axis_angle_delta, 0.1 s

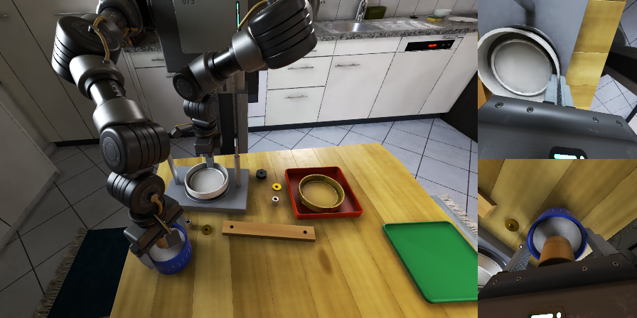R 623 -94 829, 0 1 -100, 87 -49 0, 99. L 344 -21 839, 0 0 -100, -100 7 0, 4. Base. Camera 871 103 1324, -75 -4 -66, -3 100 -3

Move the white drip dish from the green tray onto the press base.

right position: 0.0 0.0 0.0; gripper: 8.8
left position: 0.1 -0.1 -0.3; rotation: 0.00 -1.00 0.07 0.3; gripper: 0.0
base: 0.0 0.0 0.0
